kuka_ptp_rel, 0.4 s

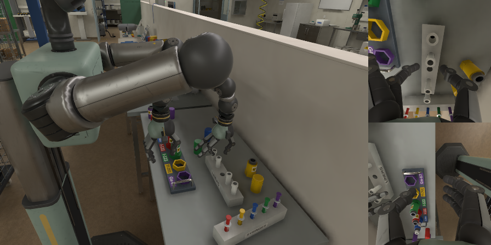R joints 115 25 -105 140 -70 11 21, 324 -88 220, 0 0 -100, -100 -7 0, 57, tips 0 -38 145, 23 36 146, 0 37 147, -23 36 146. L joints 99 -1 -118 66 -68 21 -21, 588 -2 124, -5 0 -100, 100 2 -5, 41, tips 0 30 145, 23 -102 129, 0 -29 146, -23 -101 131. Torso joints 823. Base. Camera 248 -739 721, 20 85 -49, 98 -22 2

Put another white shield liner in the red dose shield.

L: PTP_REL {A1 -2.18, A2 -0.60, A3 -0.94, A4 -1.56, A5 1.36, A6 -1.02, A7 -0.44}
L: GRIP(34.1)
L: SET_thumb({thumb_x 0.0, thumb_y -3.9, thumb_z -0.5})
L: SET_index({index_x 0.0, index_y -0.1, index_z 0.1})
L: SET_middle({middle_x 0.0, middle_y 4.4, middle_z -0.7})
L: SET_ring({ring_x 0.0, ring_y -0.2, ring_z 0.1})
